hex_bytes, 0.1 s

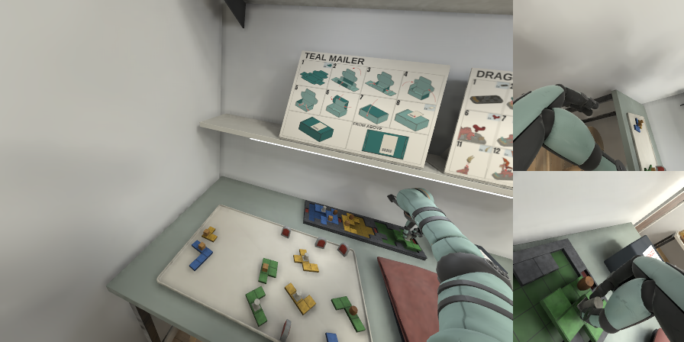R 660 477 460, -2 100 -1, 100 2 -4, 3, tips 13 29 104, 13 52 105, 6 37 55. L -279 411 -208, 60 -15 78, 65 -47 -59, 81, tips 13 10 103, 18 -89 104, 3 -90 105. Base. Head -33 18. Camera 526, 6 49 87, 99 -12 0

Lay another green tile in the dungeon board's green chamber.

8027F78078027FF81EFFF800800800800800800800800800800800800800800800000800800800800800800800800800800800800800800
